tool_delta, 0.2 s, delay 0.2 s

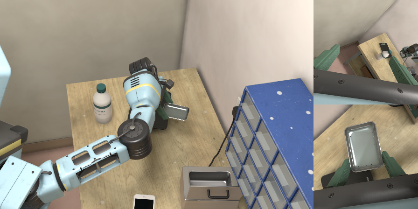R 96 1136 997, 49 86 -12, -25 1 -97, 69. L -698 835 1064, 66 50 56, 75 -39 -53, 110. Camera 1296, 4 74 67, 100 -5 0

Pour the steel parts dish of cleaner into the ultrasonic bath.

R572564531489500518490 L500500500
